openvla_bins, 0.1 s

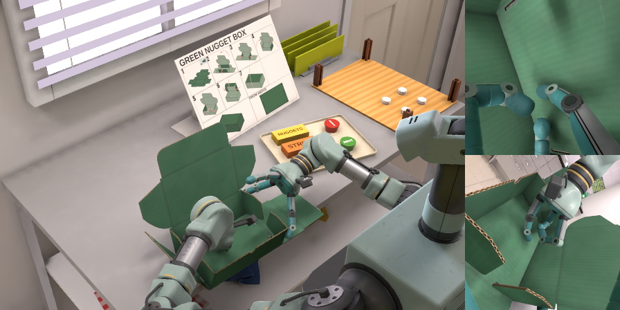R 57 130 1532, -74 61 -29, -66 -73 14, 142, tips 0 -107 128, 89 51 135, -96 55 129. L -35 221 1553, 4 35 93, 73 63 -27, 10, tips 0 -1 146, 17 -9 108, -16 -10 108. Base. Camera 1164, 0 -78 -63

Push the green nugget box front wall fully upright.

128 128 128 128 128 128 255 128 128 128 128 128 128 128 128 128 128 128 128 128 128 128 35 128 128 128 128 128 128 128 128 128 128 128 128
